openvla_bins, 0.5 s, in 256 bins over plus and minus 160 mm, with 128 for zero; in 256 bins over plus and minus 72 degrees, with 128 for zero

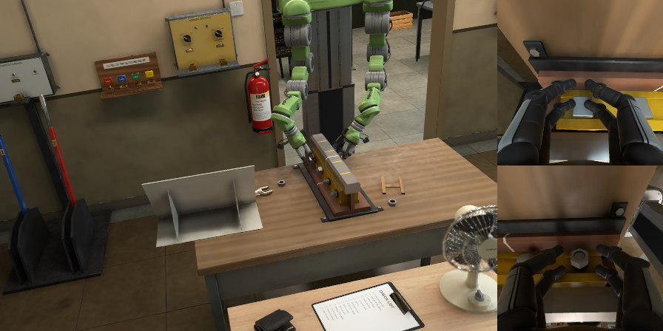R 268 -37 2102, 51 71 48, -16 -46 87, 48, tips 18 -32 147, 18 32 146, -18 32 146, -18 -32 146. L 412 -45 2131, -48 81 34, 16 46 -87, 11, tips 18 14 147, 18 -14 147, -18 -15 147, -18 15 147. Base. Camera 1099, -12 -87 -48

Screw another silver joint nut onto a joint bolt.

126 126 133 128 128 128 81 128 132 128 128 124 128 128 124 128 128 132 128 128 128 128 128 128 128 23 128 128 128 128 128 128 128 128 128 128 128 128 128 128 128
